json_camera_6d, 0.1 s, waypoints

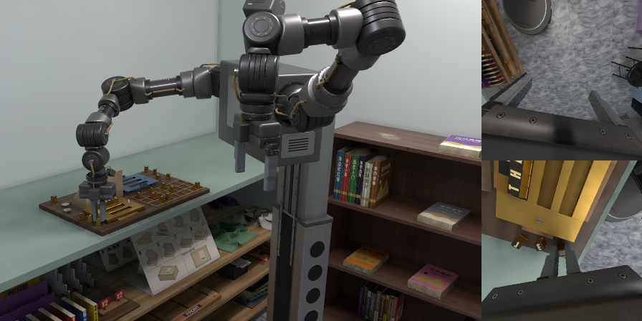R -476 191 1725, -3 95 30, 100 5 -6, 14. L 27 30 1052, -4 95 30, 47 28 -84, 110. Base. Camera 762, 4 -95 -30
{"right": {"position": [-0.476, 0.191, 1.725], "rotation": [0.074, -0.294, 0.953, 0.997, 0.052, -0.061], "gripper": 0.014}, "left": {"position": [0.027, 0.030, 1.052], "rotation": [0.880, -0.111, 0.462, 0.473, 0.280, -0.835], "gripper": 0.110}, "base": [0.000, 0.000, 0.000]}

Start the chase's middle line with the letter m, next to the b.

{"right": {"position": [-0.476, 0.185, 1.724], "rotation": [0.073, -0.294, 0.953, 0.997, 0.053, -0.060], "gripper": 0.000}, "left": {"position": [0.027, 0.030, 1.052], "rotation": [0.880, -0.111, 0.462, 0.473, 0.279, -0.835], "gripper": 0.110}, "base": [0.000, 0.000, 0.000]}
